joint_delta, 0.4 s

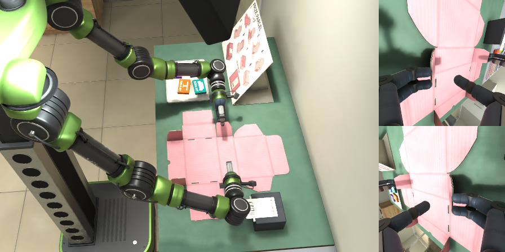R joints 12 29 45 75 -97 66, 609 -136 64, 6 62 -78, 6 -78 -62, 36, tips 0 -29 129, 12 24 128, -12 23 127. L joints 11 27 47 76 -96 67, 607 130 64, 7 -62 -78, -4 -78 62, 36, tips 0 29 129, 12 -25 128, -12 -24 127. Torso joints 699. Base. Camera 448 -878 1434, 1 59 -80, 100 -6 -3

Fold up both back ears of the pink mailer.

R459452564552531465503t500500500i500501504m500505506 L459455557553532454502t500500500i500499502m500496506 T499 B500500500
